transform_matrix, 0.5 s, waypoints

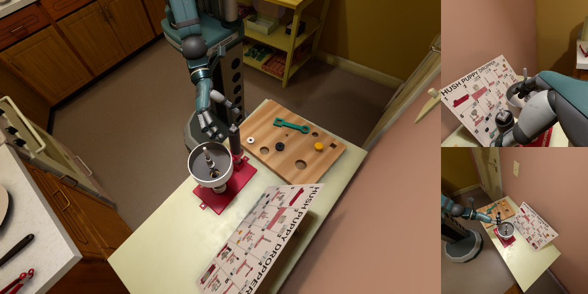R 294 550 284, -23 73 -65, 95 31 1, 88, tips 15 -4 124, 24 99 126, 7 100 125. Base. Camera 518 873 788, -26 -46 -85, -76 64 -11
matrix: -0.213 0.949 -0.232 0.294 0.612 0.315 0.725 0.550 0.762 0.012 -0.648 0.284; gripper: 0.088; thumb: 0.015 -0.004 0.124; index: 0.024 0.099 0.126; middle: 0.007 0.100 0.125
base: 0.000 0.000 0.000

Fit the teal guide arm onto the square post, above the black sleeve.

matrix: -0.487 0.839 -0.242 0.243 0.585 0.519 0.624 0.570 0.649 0.162 -0.743 0.308; gripper: 0.064; thumb: 0.015 0.008 0.124; index: 0.024 0.087 0.126; middle: 0.007 0.088 0.125
base: 0.001 0.000 -0.001
